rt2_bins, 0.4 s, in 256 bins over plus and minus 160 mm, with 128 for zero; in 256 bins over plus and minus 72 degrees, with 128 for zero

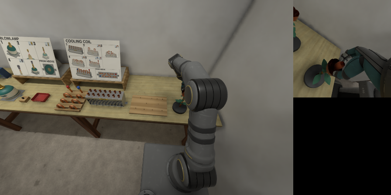R 491 -55 216, 0 -1 -100, -30 -95 1, 35, tips 12 16 105, 20 63 105, 5 63 106. Camera 14 165 731, 61 5 -79, 8 -100 0

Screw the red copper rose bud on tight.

0 125 128 148 128 128 130 146 128 128 128 128 128 128 128 128 128
